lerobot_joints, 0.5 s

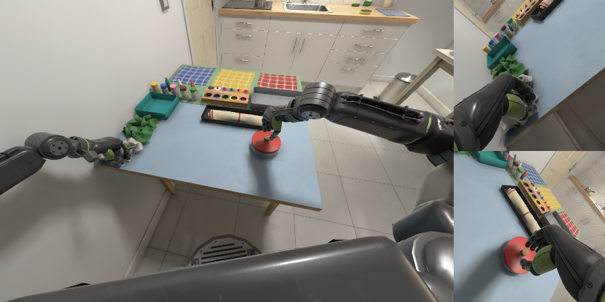R joints 81 63 -79 124 59 -72 54, 461 -220 118, -1 0 -100, 99 16 -1, 28, tips 15 25 125, 21 69 125, 4 69 125, -13 68 122, -27 71 109. L joints 61 73 -73 98 84 -44 -5, 495 353 15, 0 0 -100, -88 47 0, 10, tips 15 -33 125, 24 -59 125, 7 -58 125, -10 -40 66, -21 -39 60. Torso joints 336. Base. Camera 95 -10 517, 61 -9 -79, -14 -99 0
{"right_j1.pos": 80.6, "right_j2.pos": 63.4, "right_j3.pos": -78.8, "right_j4.pos": 123.7, "right_j5.pos": 59.2, "right_j6.pos": -71.8, "right_j7.pos": 54.1, "right_grip.pos": 30, "right_thumb_x.pos": 15.4, "right_thumb_y.pos": 25.2, "right_thumb_z.pos": 124.6, "right_index_x.pos": 20.9, "right_index_y.pos": 68.8, "right_index_z.pos": 125.5, "right_middle_x.pos": 4.0, "right_middle_y.pos": 68.5, "right_middle_z.pos": 125.5, "right_ring_x.pos": -12.7, "right_ring_y.pos": 68.5, "right_ring_z.pos": 121.9, "right_little_x.pos": -27.4, "right_little_y.pos": 71.1, "right_little_z.pos": 109.5, "left_j1.pos": 60.7, "left_j2.pos": 72.8, "left_j3.pos": -72.9, "left_j4.pos": 97.7, "left_j5.pos": 83.5, "left_j6.pos": -43.5, "left_j7.pos": -5.2, "left_grip.pos": 11, "left_thumb_x.pos": 14.8, "left_thumb_y.pos": -33.4, "left_thumb_z.pos": 125.0, "left_index_x.pos": 23.8, "left_index_y.pos": -59.2, "left_index_z.pos": 125.4, "left_middle_x.pos": 6.7, "left_middle_y.pos": -58.4, "left_middle_z.pos": 125.3, "left_ring_x.pos": -10.1, "left_ring_y.pos": -40.1, "left_ring_z.pos": 66.3, "left_little_x.pos": -21.0, "left_little_y.pos": -38.9, "left_little_z.pos": 59.9, "t1.pos": 335.9, "forward.pos": 0.0, "left.pos": 0.0, "turn_left.pos": 0.0}

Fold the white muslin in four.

{"right_j1.pos": 80.6, "right_j2.pos": 63.4, "right_j3.pos": -78.8, "right_j4.pos": 123.7, "right_j5.pos": 59.2, "right_j6.pos": -71.8, "right_j7.pos": 54.1, "right_grip.pos": 30, "right_thumb_x.pos": 15.3, "right_thumb_y.pos": 24.9, "right_thumb_z.pos": 124.6, "right_index_x.pos": 20.8, "right_index_y.pos": 69.4, "right_index_z.pos": 125.5, "right_middle_x.pos": 4.1, "right_middle_y.pos": 68.7, "right_middle_z.pos": 125.1, "right_ring_x.pos": -12.7, "right_ring_y.pos": 68.5, "right_ring_z.pos": 121.8, "right_little_x.pos": -27.4, "right_little_y.pos": 71.2, "right_little_z.pos": 109.5, "left_j1.pos": 60.4, "left_j2.pos": 72.7, "left_j3.pos": -73.0, "left_j4.pos": 97.5, "left_j5.pos": 83.5, "left_j6.pos": -43.1, "left_j7.pos": -5.4, "left_grip.pos": 0, "left_thumb_x.pos": 15.4, "left_thumb_y.pos": -43.2, "left_thumb_z.pos": 124.4, "left_index_x.pos": 24.0, "left_index_y.pos": -49.6, "left_index_z.pos": 125.8, "left_middle_x.pos": 6.8, "left_middle_y.pos": -49.2, "left_middle_z.pos": 125.4, "left_ring_x.pos": -10.2, "left_ring_y.pos": -40.4, "left_ring_z.pos": 65.9, "left_little_x.pos": -21.4, "left_little_y.pos": -38.8, "left_little_z.pos": 59.7, "t1.pos": 335.9, "forward.pos": 0.0, "left.pos": 0.0, "turn_left.pos": 0.0}
